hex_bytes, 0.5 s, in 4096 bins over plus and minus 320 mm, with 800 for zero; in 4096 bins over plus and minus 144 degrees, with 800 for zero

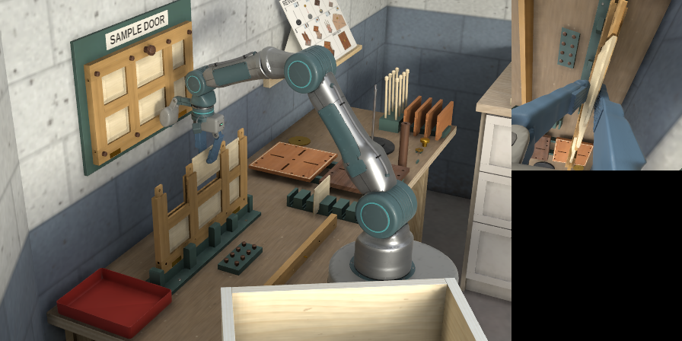R -157 1012 2202, -1 100 1, -88 -1 48, 13. Base. Camera 1310, 0 43 90, 100 0 0

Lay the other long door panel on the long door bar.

7FF7FE8C3800800800FFF800800800
